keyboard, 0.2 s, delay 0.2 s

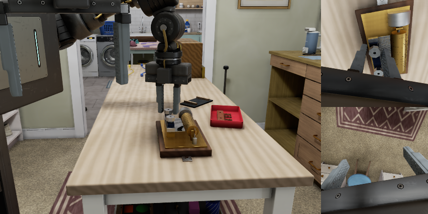R -103 67 328, 0 100 0, 89 0 46, 110. L 20 229 718, 0 100 0, 95 0 -32, 31. Camera 307, 0 30 95, 100 0 0

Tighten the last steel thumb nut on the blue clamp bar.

L> x15
